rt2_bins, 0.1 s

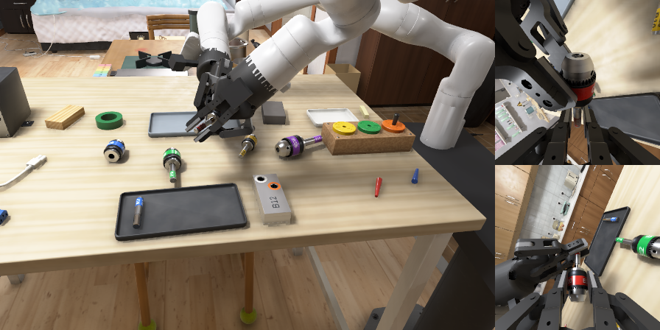R 739 -15 123, -4 96 -28, 41 -24 -88, 29. L 758 55 117, 71 0 -70, -65 38 -66, 17. Camera 708 609 413, -5 -83 -56, -100 3 5

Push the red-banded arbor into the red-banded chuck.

0 128 128 128 128 128 128 254 128 128 128 128 128 128 255
